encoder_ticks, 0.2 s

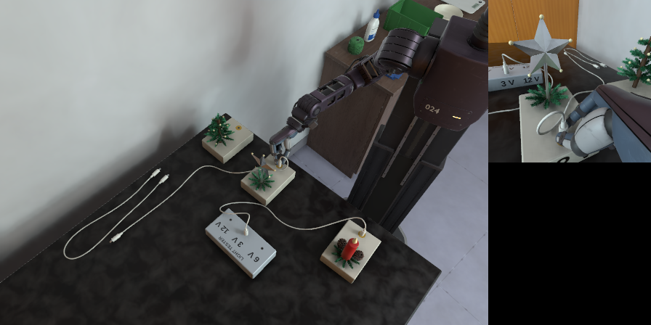R joints -41 12 37 123 38 -39 43, 286 -376 1060, 55 32 -77, 56 -82 6, 0, tips 14 31 104, 13 49 107, 6 38 53, -9 36 47, -18 35 43. Torso joints 927. Base. Camera 964 -133 2071, -50 -28 -82, -49 87 0
1585,2187,2471,3448,2480,1606,2536,0,14,31,104,13,49,107,6,38,53,-9,36,47,-18,35,43,927,0,0,2048

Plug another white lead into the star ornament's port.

1585,2186,2471,3453,2478,1598,2539,0,13,48,97,17,27,98,6,37,53,-9,37,47,-18,35,43,927,0,0,2048
